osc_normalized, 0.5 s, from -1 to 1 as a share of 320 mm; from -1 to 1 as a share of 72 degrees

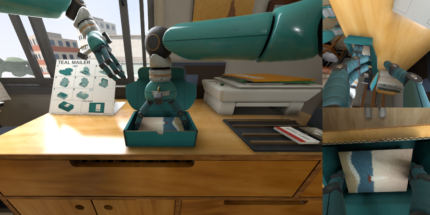R 514 0 31, 0 -2 -100, 1 100 -2, 126, tips 0 -78 144, 12 77 145, -12 77 144. L 616 149 178, -10 -51 -85, 99 -1 -11, 34, tips 0 26 145, 12 -25 147, -12 -25 146. Base. Head 0 23. Camera 200 0 229, 92 0 -39, 0 -100 0

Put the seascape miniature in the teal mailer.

[0.001, 0.000, -0.041, 0.000, 0.000, 0.000, -0.95, 0.000, 0.000, 0.000, 0.000, 0.000, 0.000, 0.000, 0.000, 0.000, 0.000, 0.000, 0.000, 0.000, 0.000, 0.000, 0.47, 0.000, 0.000, 0.000, 0.000, 0.000, 0.000, 0.000, 0.000, 0.000, 0.000, 0.000, 0.000, 0.000, 0.000]
